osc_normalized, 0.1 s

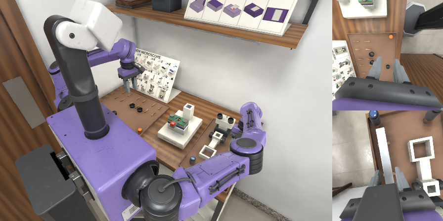R 581 -221 68, -37 -8 -93, -19 98 -1, 42. L 369 309 280, 0 0 -100, -100 0 0, 34. Base. Camera -65 -403 812, 53 55 -64, 72 -69 0

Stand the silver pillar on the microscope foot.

[-0.017, -0.005, -0.042, 0.000, 0.000, 0.000, 0.10, 0.000, 0.000, 0.000, 0.000, 0.000, 0.000, 0.28, 0.000, 0.000, 0.000]
